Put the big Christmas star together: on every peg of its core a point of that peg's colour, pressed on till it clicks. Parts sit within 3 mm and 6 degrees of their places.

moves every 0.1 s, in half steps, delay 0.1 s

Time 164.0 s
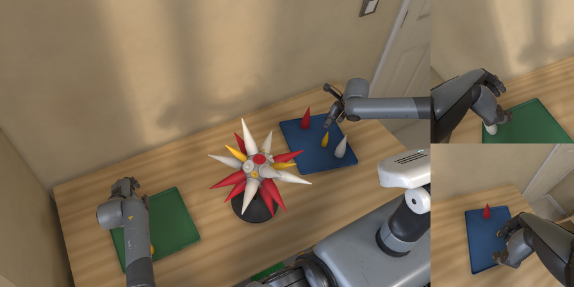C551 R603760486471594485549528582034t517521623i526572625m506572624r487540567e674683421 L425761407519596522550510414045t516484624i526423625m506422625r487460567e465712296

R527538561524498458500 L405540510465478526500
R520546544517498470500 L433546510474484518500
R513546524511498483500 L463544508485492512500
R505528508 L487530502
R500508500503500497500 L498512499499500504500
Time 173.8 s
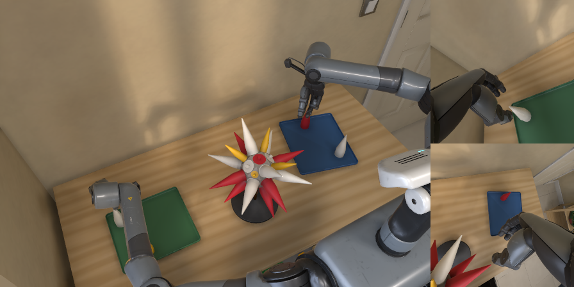C551 R578735473475582449547556568043t517517623i526576625m506577625r487540565e657678429 L405771408500600500561500421045t516484624i526423625m506422625r487460567e465717311

R610532525536508477500
R609540522535508479500
R603548520535508481500
R598562518532508482500
R589574517528508482500
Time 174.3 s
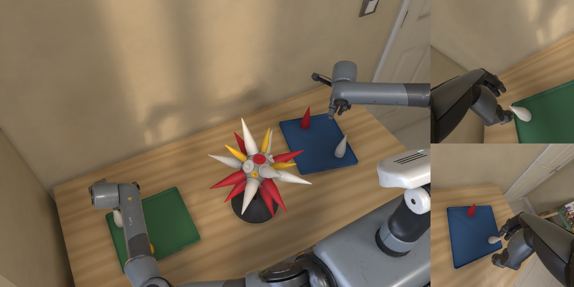C551 R608746481490598481562521576044t517517623i526577625m506577625r487540567e674679420 L405771408500600500561500421045t516484624i526423625m506422625r487460567e465717311

R572588513524508485500
R550592509519506490500e506524500
R526578505513502494500e495518507
R510558502508502496500
R504530499 L500500500
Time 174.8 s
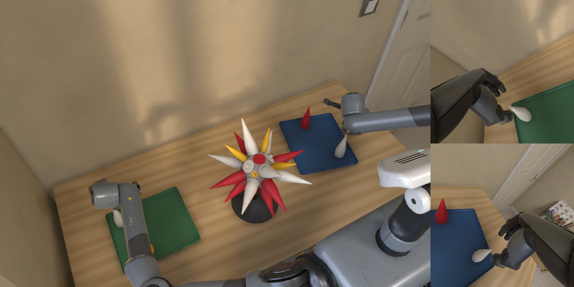C551 R623769485500600499567501575044t517517623i526577625m506577625r487540567e676685420 L405772408500600500561500421045t516484624i526423625m506422625r487460567e465717311

hold
hold
hold
R500532500t500505500i500495500m500495500 L499532497t500495500i500505500m500505500
R499564502 L495566496
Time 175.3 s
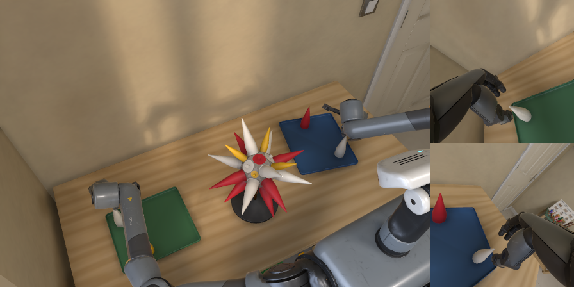C551 R624771485500600500567500574043t517517623i526576625m506577625r487540567e676686421 L405772408500600501561501421045t516484624i526423625m506422625r487460567e466718311

R499584504i500495500m500495500 L497588497t500495500i500505500m500506500
R497584503502500501500t500504500i500495500m500495500 L498586499t500495500i500505500m500506500
R498570499i500495500m500495500 L500572500i500505500m500506500
R501548498t500503500i500495500m500495500 L500548500t500496500i500505500m500506500
R503524499t500503500i500495500m500495500 L501524498t500496500i500505500m500506500
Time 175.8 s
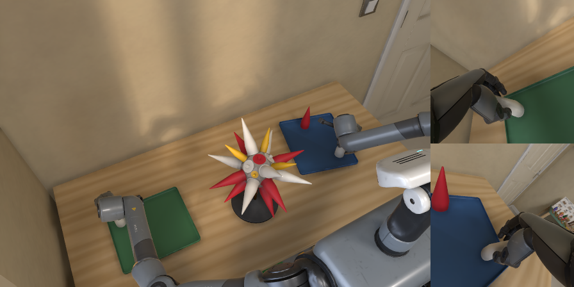C551 R623791485500600500567500574030t517523623i525569625m506569625r487540567e671695424 L405792408500600500561500421029t517477624i526431625m506431625r487460567e468726315

Rt500504500i500495500m500495500 Lt500495500i500505500m500506500
Rt500504500i500495500m500495500 Lt501500500i500501500m500506500
Rt500499500i500495500m500499500 Lt501495499i500503499m500503499
Rt500505499i500498499m500497498 Lt502483495i499508497m500507496r500500498
Rt501517496i500494498m500492497r500500498 Lt502477493i499510497m500508495r500500497
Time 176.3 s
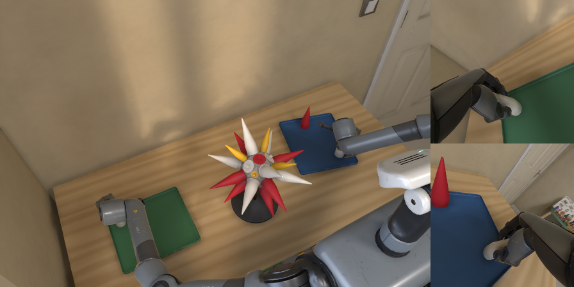C551 R623794485500600500567500574023t517524624i525562625m506564625r487540567e671697425 L405795408500600500561500421022t517475624i525435625m506438625r487460567e469727316

Rt503527492i499490496m500488495r500500497 Lt501479494
Rt502521494i499491497m500490496 Li499510497m500510496r500500497
Ri499490497m500489496r500500497 Lt502480494i499511497r500500497
Rr500500497 Lt503479494r500500497
R500496500r500500497 L500496500
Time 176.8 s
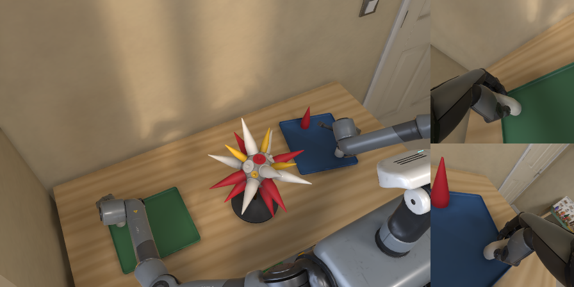C551 R623794485500600500567500574019t517527623i525562624m506564625r487540564e671697425 L405795408500600500561500421020t516473623i525436624m506437625r487460562e469727316

R500474500 L500474500r500500497
R500448500r500500497e512468491 L498444499
R500418500e517452487 L498412499501498498500
R500394500499500504500e528448476 L501388498499496496500t503478493i499512496m500512495r500499498
R502380501495500509500t502521494i499489497m500488495r500501498 L500372500499490491500t503477492i499513496
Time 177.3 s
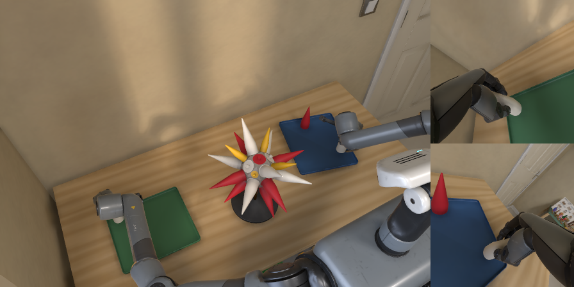C551 R623780485499600500567500574019t517527623i525562625m506564625r487540559e675687421 L404780408501600500562500422020t516473623i525435625m506437625r487460558e466720312

R501374498491502514500t502524492i499488496m500487494 L504370501499486485500t503474491i499514496m500514494r500499499e484444498
R491372495489502517500t503527490i499487495m500485493r500501499 L523370502499480480500t503472490i499515495m500514493r500499499
R479378486488502521500t503528490i499486495r500501499 L544380503497476478500t503473490m500515493r500498499
R460390471485502524500r500502499 L571398502498472476500
R439404457484502526500 L592418504497470473500t504473490
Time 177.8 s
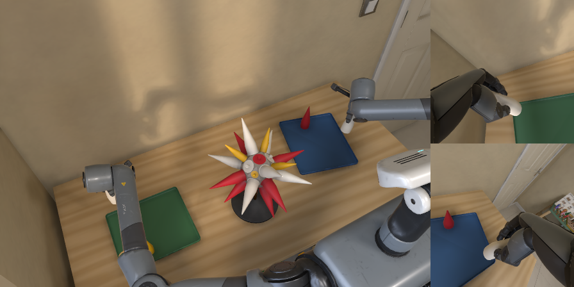C551 R620746483483598493567517572018t517528623i525561625m506563625r487542557e682676412 L412747408516599501574489434020t516472623i525436625m506437625r486457556e463707310

R421422448483502528500 L606436502498468470500
R412438443483504530500 L612448502498468470500
R406450436483504530500 L618460504496468469500
R403458433485502529500e484484509 L621464506497466467500e500490500
R401468432485502529500 L623468506497466467500e499492502
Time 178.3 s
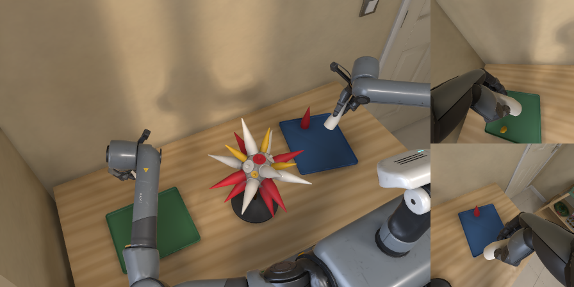C551 R596728467457588480560544567018t516528623i525561625m506563625r486543556e680672413 L443731409540591509585467459020t516472623i525436625m506437625r486457556e463703307

R397472431485502529500 L624474504498468470500
R397482431487502525500 L627478508498470471500
R397492433488502521500 L629484508498472471500
R403510439489502517500 L628488510499474474500
R413528447493502512500 L628496510497476478500
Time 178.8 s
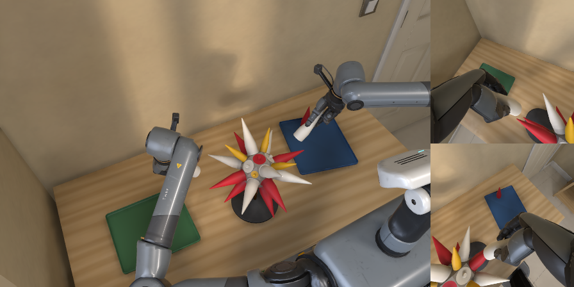C551 R571722449440575472550562560018t516528623i525561625m506563625r486543556e673671418 L474725411556580522583446482020t516472623i525436625m506437625r486457556e463704310

R435534462497500508500 L622512516498482482500
R459532477499500504500e467506520 L608526520498488487500
R480520491 L582532519499494491500
R494506498499500502500t503521494i499490497m500488495 L552532515
Rt503519494i499491497m500489495 L525520507501500498500
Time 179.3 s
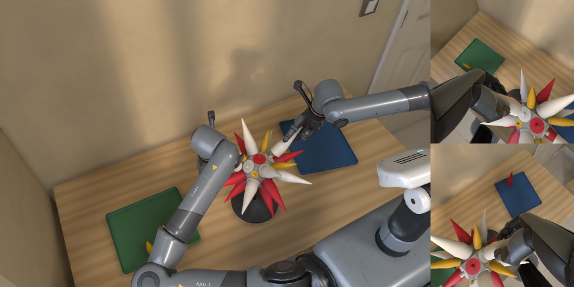C551 R555729440435570470547567558018t516528623i525561625m506563625r486543556e664673425 L504729416563572530576435496020t516472623i525436625m506437625r486457556e464710319

hold
R499500497t503520494
hold
L498500499
Lt505473491
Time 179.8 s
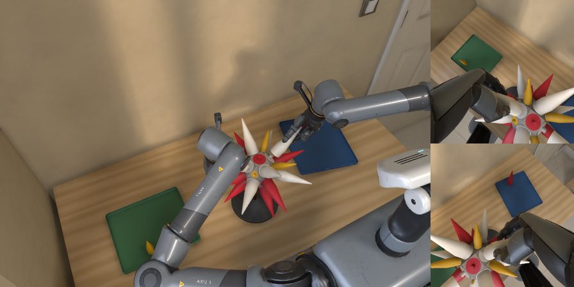C551 R555729440435570470546568557019t517527623i525562625m506563625r486543556e664673425 L507731416563571530576435495020t516472623i525436625m506437625r486457556e465712321

L500500500
hold
L502500501
R498500499 L505498504501498503500
R496500501503502499500 L509496505500496506500
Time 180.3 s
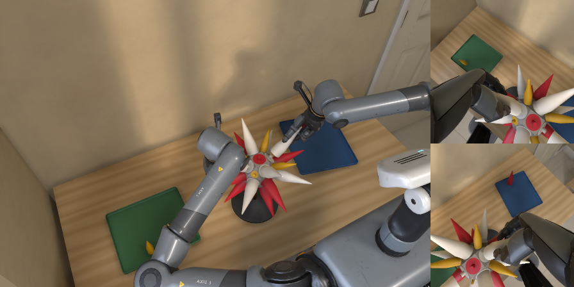C551 R555729440435570470546568557019t517527623i525562625m506563625r486543556e664673425 L507732417563571530576435495020t517472623i525436625m506437625r486457556e465712321

R496502501 L509500505
R494506498 L509506503
R493508495 L508508503502500501500
R491508495 L506508502
R491508495 L506508502
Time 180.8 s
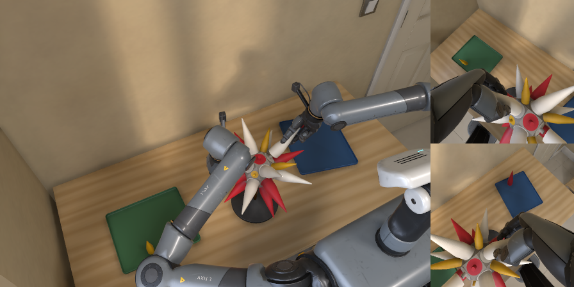C551 R554731440435571471547567558019t517527623i525562625m506563625r486543556e662674426 L509732418561573532578437496020t517472623i525436625m506437625r486457556e465712323

R493508495 L508508503
R494508498 L509508503
R494508498 L509508503
R492508497 L507508505
R492508497 L507508505
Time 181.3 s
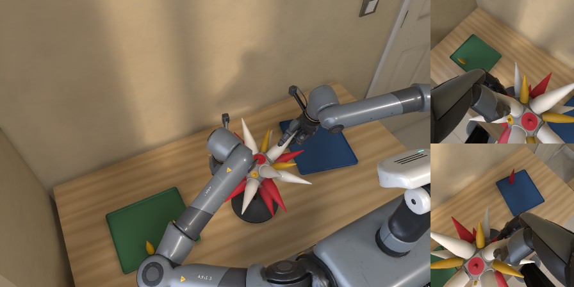C551 R551733439435570471547567558019t517527623i525562625m506563625r486543556e660675427 L511735419561573532578437496020t517472623i525436625m506437625r486457556e466714325

R492508497 L508510503
R491512495t501523493i499489496m500488495 L511512506
R487516495t502525491i499487495m500487494 L512516509
R485518495t502528490i499486495m500485494 L516518510
R501502504 L497502503498500499500t503472490m500514494
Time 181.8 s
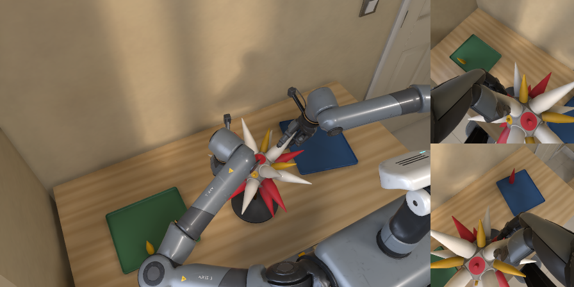C551 R551733439435571472547566558019t517527623i525561624m506563624r486543556e659675428 L512735419560573533578438496020t517472623i525436625m506437625r486457556e466714325

hold
R499502502 L499502504
hold
hold
hold
R502500501 L497500501501500498500
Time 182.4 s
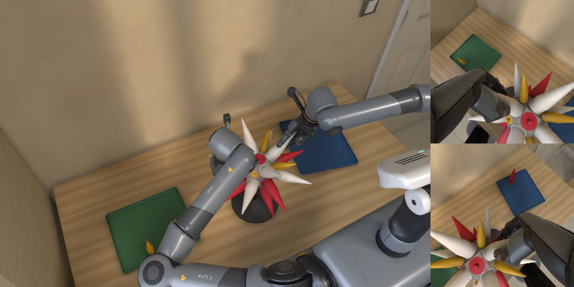C551 R551733439435571471547567558018t517527623i525561624m506563625r486543556e660675428 L512735419560573532578438497020t516473623i525436625m506438625r486457556e466714325

R504498501 L496496499
R504496501t503526491i499489496m500487494
Rt503529489i499487495m500486493 L496496499
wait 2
R502500501t501515496i499493498m500493497 L498498499t502485496i499507498m500507497
R504498501t500499500i500499500m500499500 Lt500499500i500501500m500501500
R512486507i500501500m500501500 L485484495t500501500i500499500m500499500
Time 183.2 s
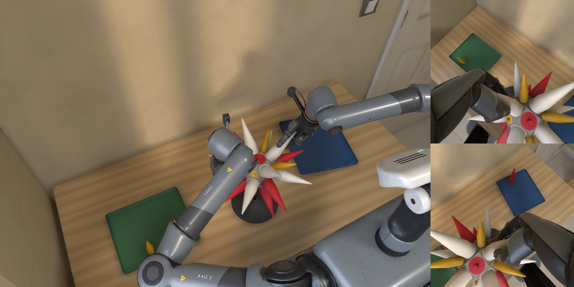C551 R551733439435571471547567558020t517526624i525561625m506563625r486543556e660675428 L512735419561573532577437496021t516473624i525435625m506437625r486457556e466714325

R527470514t500499500i500501500m500502500 L469468487t500502500i500499500m500498500
R548448521500498500500t500499500i500503500m500503500 L449444475499502502500t500502500i500497500m500497500
R561438531501496498500t500496500i501507500m500506500r500499502 L432434465501506504500t500504500i500496500m500494500r500501502
R564448557506492494500t500492500i501512500m500510500r500498506 L412450455502516511500t500505500i501494500m500492500r500501505
R561468586510488489500t500491500i501513500m500511500r500497506 L396478447502526518500t500503500r500501505
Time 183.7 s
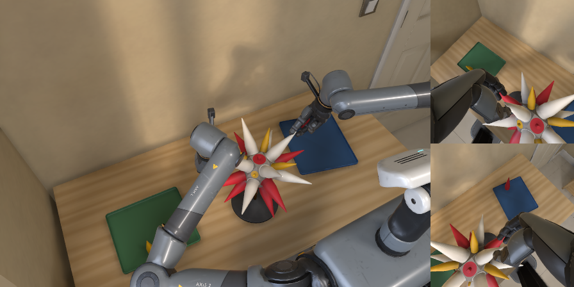C551 R564721447437572471546565561031t517522624i525568625m506570625r487542559e670671421 L496722411559575529580440491030t516477624i526431625m506431625r487458558e463706314

R552492604514484486500t500495500r500498506 L389502447502534524500r500501505
R544512614514478484500r500499505e490506509 L391518448502538529500r500501505
R541522617518476481500e479510518 L398528448504542531500r500501504
R538524614522474480500e476512519 L404532448503544533500r500501503
R537530609525472479500e474514520 L408538450502546535500m500500499r500501502
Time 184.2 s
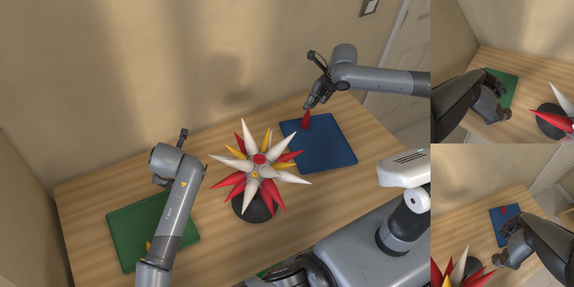C551 R576723474453584471542550576044t517516624i526577625m506577625r487540566e669673422 L469726397547587513584460463035t516479624i526428625m506428625r487459565e464700295

R535534608525470477500r500500501 L411546451504546536500
R532544607525470477500 L416560455504546536500
R530552604527472478500 L422572457502546535500
R528564599527472478500 L431588460503544533500
R527574590525472479500 L443600464504540531500
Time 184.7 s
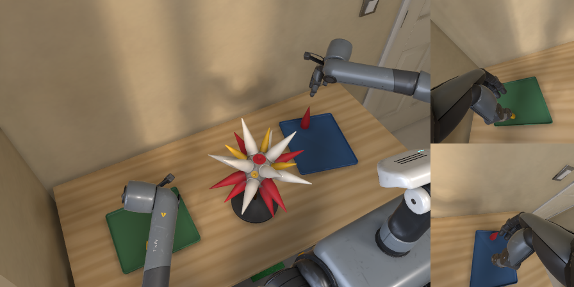C551 R587734504479596482526523594044t517516624i526577625m506577625r487540567e661678428 L445742385520598501568487428035t516479624i526428625m506428624r487460567e470701278

R525588579522474480500e470534517 L456608474503534527500
R521600567521476484500 L473608482501528522500
R511604551517480487500 L486592491501518515500
R507606532514486490500 L495568496502510507500
R503586516511490493500 L500534500501504503500
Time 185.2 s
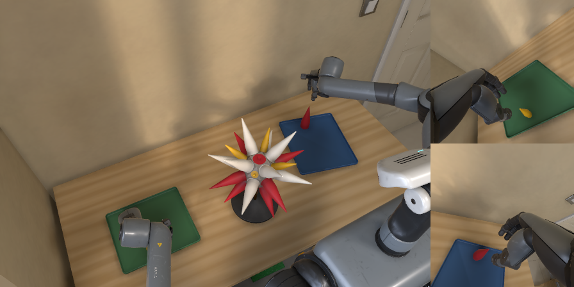C551 R593759523498600496507504600044t517517624i526577625m506577625r487540567e653689433 L436769379500600500548500412035t516479624i526428625m506428624r487460567e475712272

R501562504508494496500
R498534499
hold
L500500500
hold
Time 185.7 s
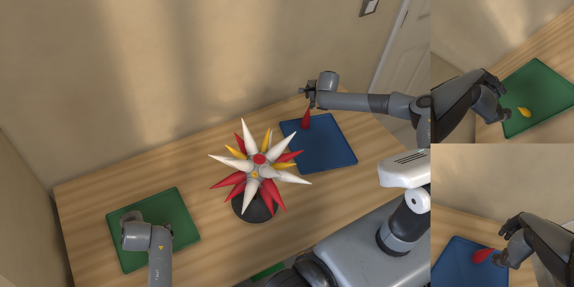C551 R594771524500600500504500600044t517517624i526577625m506577625r487540567e650696433 L436771379500600500547501412035t516479624i526428625m506428624r487460567e475715272

hold
hold
R500532500t500505500i500495500m500494500 L504534501t501494500i499506500m500504500
R497564501499500502500e482530502 L507572505
R496584501t500505500i500495500m500494500e476538502 L505598504498500499500i499506500m500504500
R495584502t500504500i500495500m500494500e472542501 L503602503t500496500i499506500m500504500
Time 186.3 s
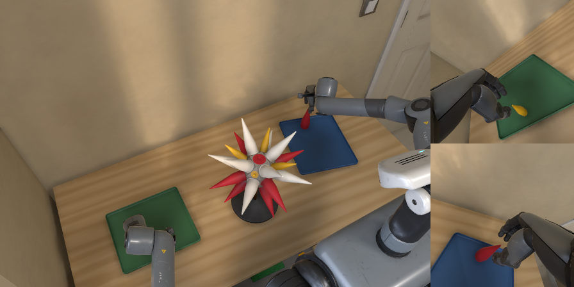C551 R593782525500600500504500600035t517521624i526572625m506572625r487540567e647702434 L437785380500600500547500412025t517474624i525434625m506431624r487460567e476722274

R498570499t500504500i500495500m500494500 L502584501t500496500i499506500m500504500
R498546499t500504500i500495500m500494500 L503556499t500496500i499506500m500504501
R501522498t500504500i499495500m500494500 L503526499t500495500i499506500m500504501
R501508498t500504500i500495500m500494500 Lt500498500i499506500m500505500
Rt500499500i499495500m500499499 Lt500500499i500501499m500506499
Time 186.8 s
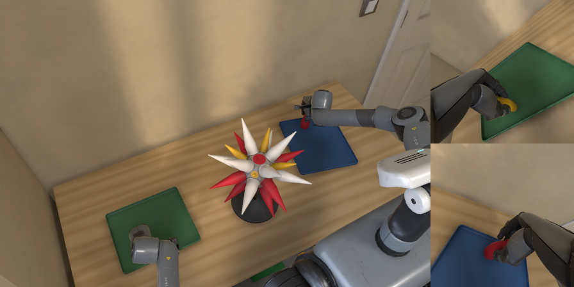C551 R593793525499600500504500600023t517525624i525565625m506564626r487540567e643709434 L437798380500600500547500412015t517470624i525441626m506438625r487460567e479729277

Ri499494500 L498502499m500506500
Ri499494500 Lm500505500
Rt500503500i500499500m500499500 Lt500499500m500505500
Rt501515497i500496498m500494498r500500498 Lt501494499i500503499m500502498
Rt502525493i499491496m500490496r500500497 Lt502483495i499508497m500506496r500500498
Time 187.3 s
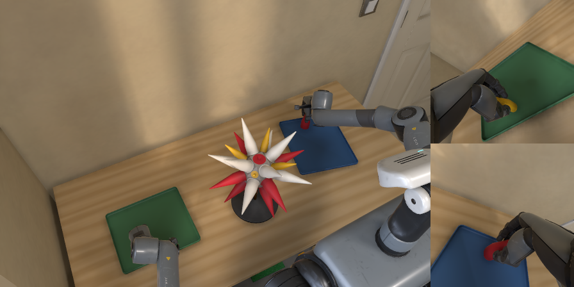C551 R593794525500600500504500600022t517524624i525561625m506564625r487540567e643709434 L437798380500600500547500412013t517472624i525441625m506444625r487460567e479729276

Rt502522493 Lt502482495m500506496r500500497
Rt502521494i499489496m500489496r500500497 Lt502482494i499509497m500508496
Rr500500497 L500496500t501482494i499510497m500509495r500500497
Rr500500497 L500472500r500500497
Ri499490497r500500497 L502442501502502501500r500500497
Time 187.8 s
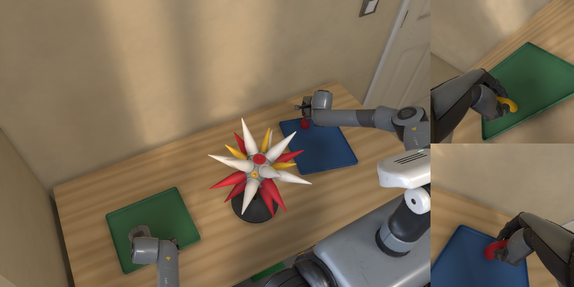C551 R593794525500600500504500600019t517527624i525560624m506563625r487540562e643709434 L437796380500600500547500412010t517468623i525441625m506443624r487460562e478728276

L510412502504510501500r500500497
Rr500501497 L519394500509522503500
L530394505519536507500t502481494i499511496m500510495r500499497
L542404509528546512500t503479492i499513495m500511494
Rr500501499 L550410514534548517500t503476491i499514494m500513493
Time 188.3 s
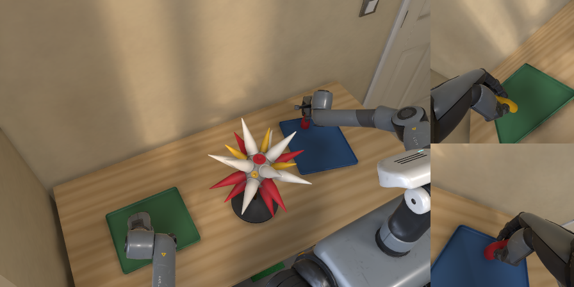C551 R593794525500600500504500600019t517527624i525560625m506563625r487541558e643709434 L442772381496599511528512405010t516468623i525441625m506443624r487459558e476714269

L560414515538546518500t503475490r500499499
L574420518537542520500
Rr500501499 L587426519535540521500r500499499
L590430516531542520500
L590434511526546516500
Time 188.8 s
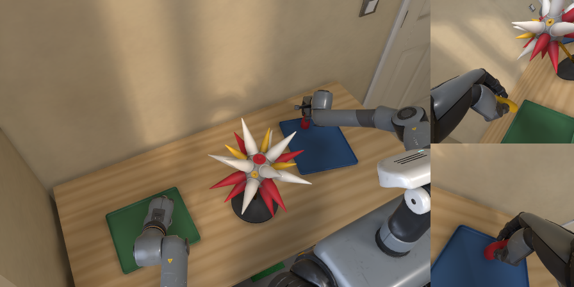C551 R593794525500600500504500600019t517527624i525560625m506563625r487542557e643709434 L461750387490588546483544412009t516468623i525441624m506443624r487458557e482707259

L588436504521550512500
L589436500520554509500
L594444500523558508500
L598454499523560506500
L605468504526556505500e497554539
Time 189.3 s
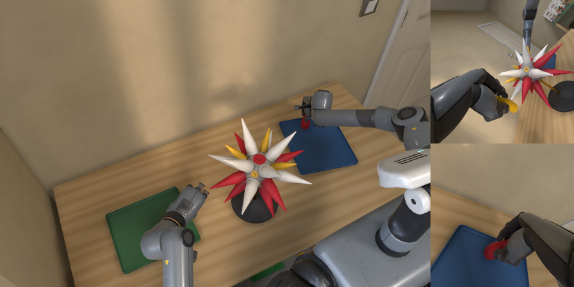C551 R593794525500600500504500600019t517527624i525560625m506563625r486543556e643709434 L487733388508577564441555441009t516468623i525441624m506443624r487458557e487723259

L609480512528550506500e495546538
L601492520527538508500e495538537
L590502526524528509500
L579514539522520510500
L567524550518514509500
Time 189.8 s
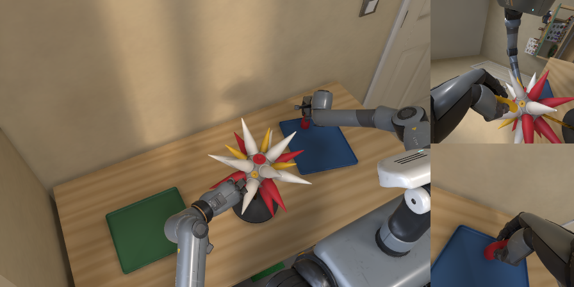C551 R593794525500600500504500600019t517527624i525560625m506563625r486543556e643709434 L514730393528562573421558481009t516468623i525441624m506443624r487458557e486734269

L544528548509506505500
L523524536503502503500t504476491i499515494m500514493r500499500e482500532
Rt502522493i499489496m500488495 L510514520
Rt502524492i499488495m500487494
hold
